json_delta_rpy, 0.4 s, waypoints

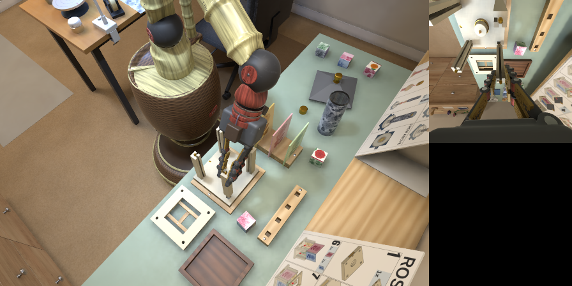R 528 -350 188, -1 -48 -88, 100 -4 1, 19. Camera 723 -582 848, -35 38 -86, 82 57 -9

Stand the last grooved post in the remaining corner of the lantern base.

{"arm": {"position": {"x": -1.4, "y": 0.1, "z": -9.1}, "rotation": {"roll": 0.0, "pitch": 0.1, "yaw": -2.8}, "grip": 0.07}}
